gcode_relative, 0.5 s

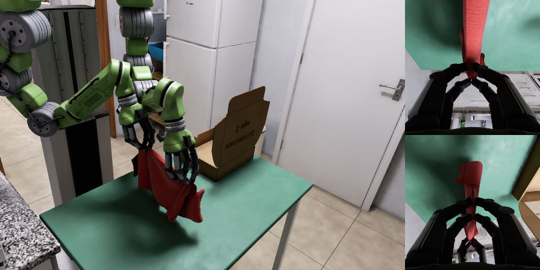R 366 9 212, 33 12 -94, -2 99 12, 1, tips 18 -6 147, 18 11 147, -18 9 148, -18 -7 148. L 578 2 203, 34 0 -94, 0 100 1, 1, tips 18 5 148, 18 -12 147, -18 -9 149, -18 6 149. Base. Camera 1079 -525 747, -57 67 -48, 73 68 7

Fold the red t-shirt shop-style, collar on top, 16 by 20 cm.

T1 G91 G1 X-0.6 Y-15.4 Z-21.1 A1.1 B0.9 C-0.1 S0.0
T2 G91 G1 X0.8 Y-16.3 Z-19.2 A0.0 B0.0 C0.0 S0.0
